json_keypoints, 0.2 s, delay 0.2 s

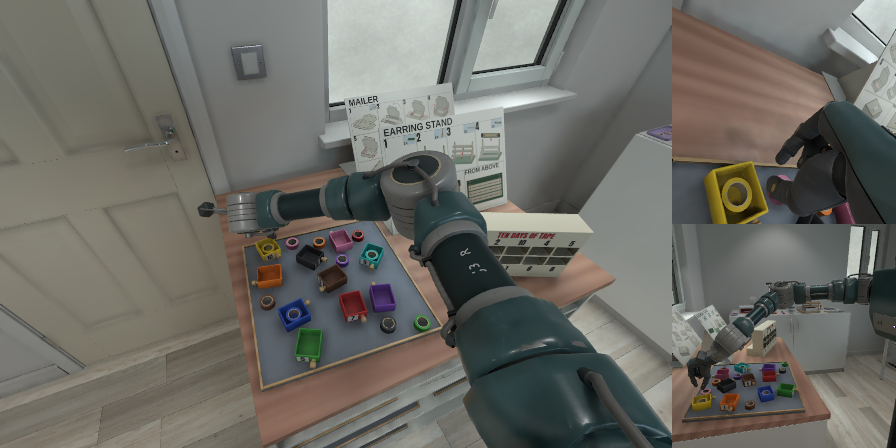R 709 -102 892, 14 -9 -99, 84 -52 17, 5, tips 14 33 124, 16 61 125, 6 44 74, -10 41 66, -21 39 59. Base. Head -23 42. Camera 132 -34 1427, 68 -28 -68, -39 -92 0
{"arm": {"points": [692.5, -91.5, 1010.6, 699.0, -95.7, 890.2, 719.8, -108.5, 894.3], "thumb": [14.5, 32.6, 124.1], "index": [15.6, 61.1, 125.5], "middle": [6.2, 43.7, 73.9], "ring": [-9.8, 40.6, 65.7], "little": [-21.2, 39.2, 59.3]}, "base": [0.0, 0.0, 0.000], "head": [-0.395, 0.738]}

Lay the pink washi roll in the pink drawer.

{"arm": {"points": [711.0, -145.7, 1013.4, 702.0, -139.0, 893.3, 721.6, -154.1, 893.5], "thumb": [14.6, 32.5, 124.1], "index": [15.5, 61.1, 125.5], "middle": [6.2, 43.8, 73.6], "ring": [-9.8, 41.4, 64.9], "little": [-20.9, 39.0, 59.4]}}
